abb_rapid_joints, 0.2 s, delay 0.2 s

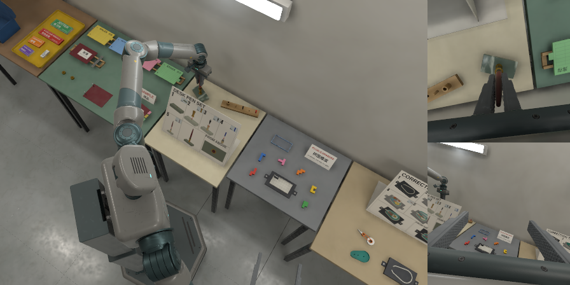R joints 11 36 46 126 -69 86 -29, 456 -368 496, 58 81 -7, 81 -57 12, 128. L joints 87 79 -111 81 -86 67 35, 498 678 134, 0 0 -100, -56 83 0, 14. Torso joints 804. Base. Camera 175 -392 1738, 16 39 -91, 95 -32 2
T_ROB_R: MoveAbsJ [11.2,36.2,46.0,126.5,-68.8,86.0,-29.3], vmax, fine, tool0;
T_ROB_R: g_MoveTo 128.0;
T_ROB_L: MoveAbsJ [87.5,78.6,-110.6,80.6,-86.4,67.0,35.3], vmax, fine, tool0;
T_ROB_L: g_MoveTo 13.7;
Set_torso [803.8];
Set_base [0.0,0.0,0.0];

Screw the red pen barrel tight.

T_ROB_R: MoveAbsJ [11.1,36.0,45.9,126.4,-69.0,86.0,-29.5], vmax, fine, tool0;
T_ROB_L: MoveAbsJ [84.9,78.4,-108.0,80.2,-87.1,67.0,-23.2], vmax, fine, tool0;
T_ROB_L: g_MoveTo 0.0;
Set_torso [805.1];
Set_base [-0.1,0.2,0.0];
